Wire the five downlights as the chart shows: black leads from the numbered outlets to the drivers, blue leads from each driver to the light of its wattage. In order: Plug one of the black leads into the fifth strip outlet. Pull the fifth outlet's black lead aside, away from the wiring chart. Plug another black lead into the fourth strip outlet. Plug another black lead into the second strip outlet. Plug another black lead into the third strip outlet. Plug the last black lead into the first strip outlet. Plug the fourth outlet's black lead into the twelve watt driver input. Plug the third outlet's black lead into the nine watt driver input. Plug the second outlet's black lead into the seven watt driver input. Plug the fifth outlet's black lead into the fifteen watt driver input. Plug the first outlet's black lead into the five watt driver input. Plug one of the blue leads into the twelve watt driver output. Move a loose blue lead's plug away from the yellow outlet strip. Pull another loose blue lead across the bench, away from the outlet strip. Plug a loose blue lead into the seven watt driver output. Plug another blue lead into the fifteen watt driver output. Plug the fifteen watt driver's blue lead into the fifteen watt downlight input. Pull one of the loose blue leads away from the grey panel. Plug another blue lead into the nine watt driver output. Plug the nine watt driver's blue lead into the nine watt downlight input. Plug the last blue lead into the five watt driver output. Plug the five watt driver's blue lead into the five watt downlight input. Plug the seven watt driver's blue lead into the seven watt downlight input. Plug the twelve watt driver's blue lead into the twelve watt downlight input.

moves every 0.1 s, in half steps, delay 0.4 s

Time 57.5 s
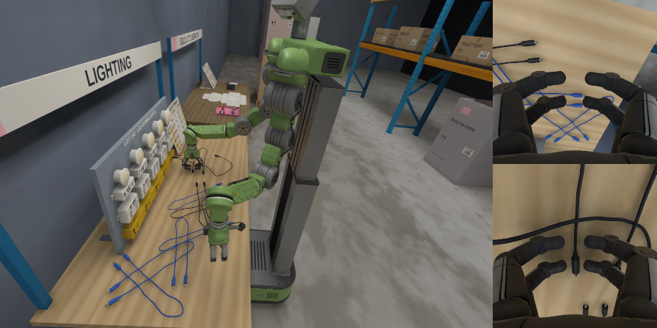C532 R435711555500600500598500520022t519481630i518519631m482519630r482481631e509627553 L491678380500600500517500401022t518519630i518481631m482481631r482519631e532633442

hold
Rt500504500i500496500m500495500r500505500
hold
Ri500496500
Rt500503501i500496501m500496501r500504501
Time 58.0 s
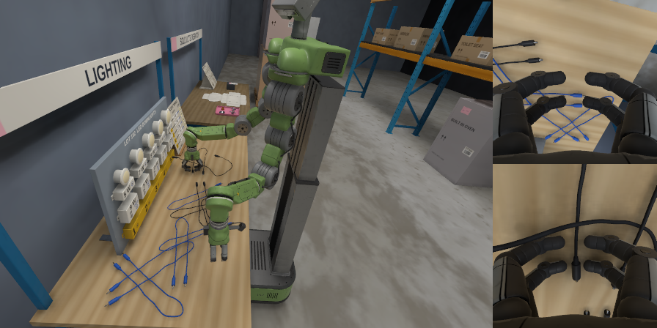C532 R435713555500600500598500520022t519481630i518519630m482519630r482481630e509627553 L491678380500600501517501401022t518519630i518481631m482481631r482519631e532633442

Ri500496501m500496501r500504501
Rt500503501i500496501m500496501r500504501
Rt500503500i500495500m500501500r500499500
Rt500504500i500495500r500499500
Rt500504500i500495500
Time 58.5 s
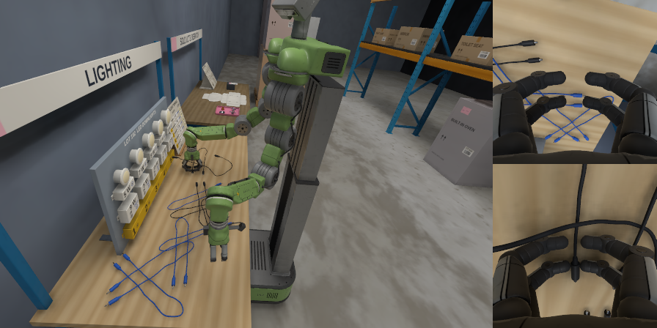C532 R435713555500600500598500520011t519486631i518514631m482513631r482487631e509627553 L491678380500600500517500401022t518519630i518481631m482481631r482519631e532633442

Rt500504500i500495500
Rt500504500i500495500
Rt500504500i500495500
Rt500504500i500494500
Rt500503497i500494496m500495497r500506497
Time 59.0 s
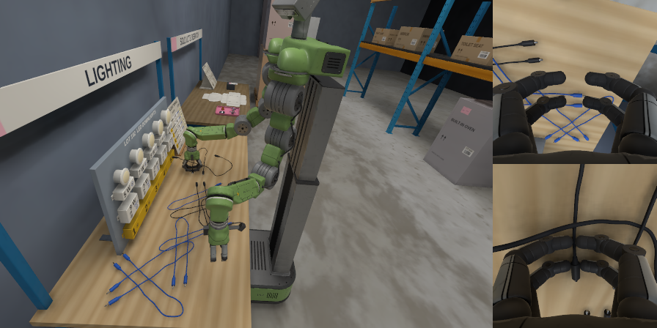C532 R435713555500600500598500520001t519491631i518508631m482514631r482486631e509627553 L491678380500600501517500401022t518519630i518481631m482481631r482519631e532633442

Rt500509493i500485490m500486492r500515492
Rt500514489i500478483m500478487r500522486
R503500500t500515489i500477483m500478486r500522485
R501492501m500479487r500521486
R501482501
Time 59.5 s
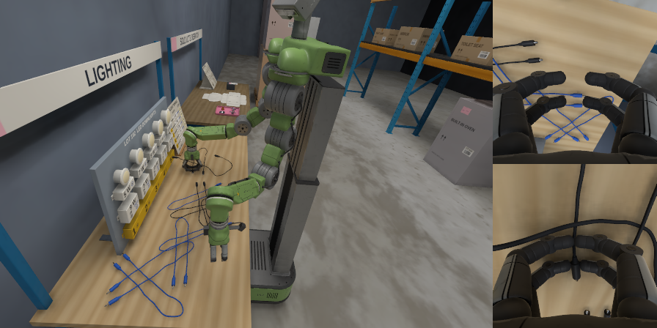C532 R435713555500600500598500520000t519492631i518506631m482512629r482488630e509627553 L491678380500600501517501401022t518519630i518481631m482481631r482519631e532633442

R501472501
R501470501
R501474501
R500480500
R503490500
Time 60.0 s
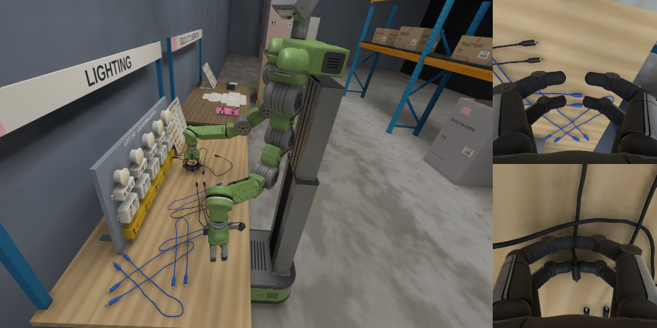C532 R435711555500600500598500520000t519493630i518505630m482511629r482489629e509627553 L490678380500600500517500401022t518519630i518481631m482481631r482519631e532633442

R501496501
hold
hold
R506500500
R524498500
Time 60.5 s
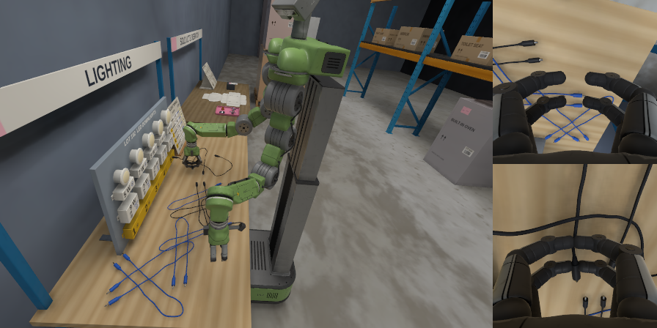C532 R435706555500600500598500520000t519493630i518505630m482511629r482489629e510626553 L491678380500600500517500401022t518519630i518481631m482481631r482519631e532633442

R547494501
R575484502500506500500
R589470500499514499500
R571452495497530500500
R540442488497546500500
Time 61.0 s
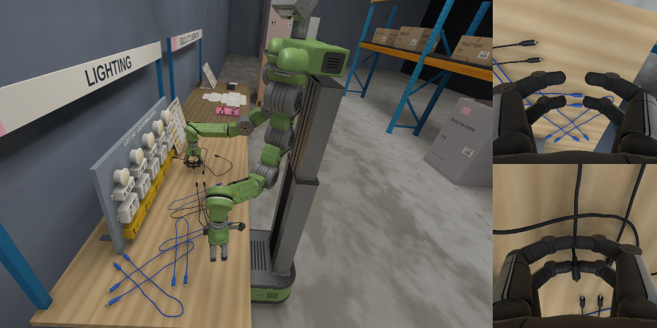C532 R440705555500600500598500520000t519493630i518505630m482511629r482489629e516628552 L490678380500600500517500401022t518519630i518481631m482481631r482519631e532633442

R512454478496556498500
R493474469494562497500
R482488462494564500500
R478494458496562501500
R479498457496562501500
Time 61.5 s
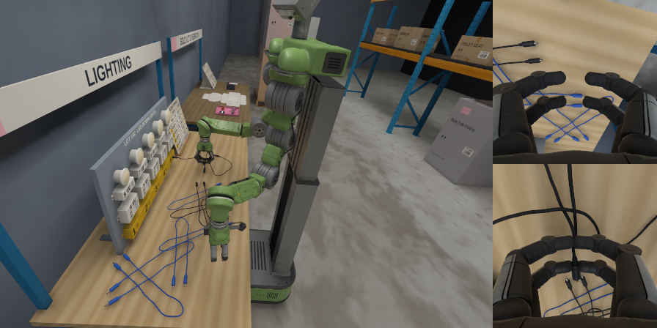C532 R455693552499600498599501487000t519493630i518505630m482511629r482489629e532628552 L491678380500600500517501401022t518519630i518481631m482481631r482519631e532633442

R476500456496562504500
R472502455496562504500
R469502455496562504500
R462506456497562506500
R452508457497562506500
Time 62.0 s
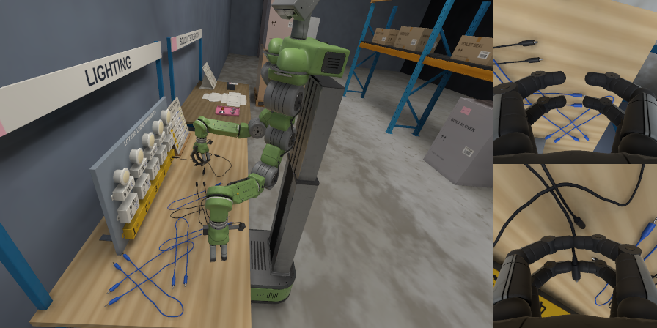C532 R449692542496600495578500438000t519493630i518505630m482511629r482489629e529629551 L490678380500600500517500401022t518519630i518481631m482481631r482519631e532633442

R438512462497562506500
R425516468497558506500
R422518479498546504500
R427518491498534504500
R446514498498522504500
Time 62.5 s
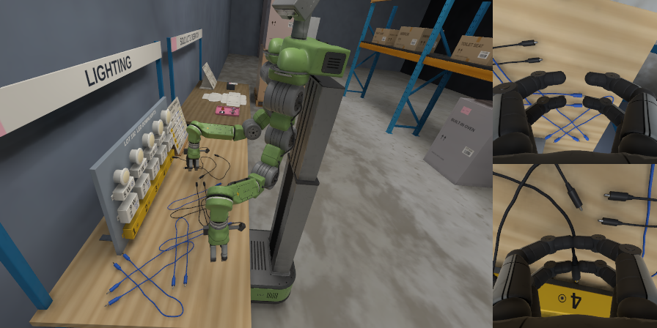C532 R437694529490599497530500405000t519493630i518505630m482511629r482489629e521630548 L491678380500600500517500401022t518519630i518481631m482481631r482519631e532633442

R469508501500512503500
R487502504
hold
hold
R501500501
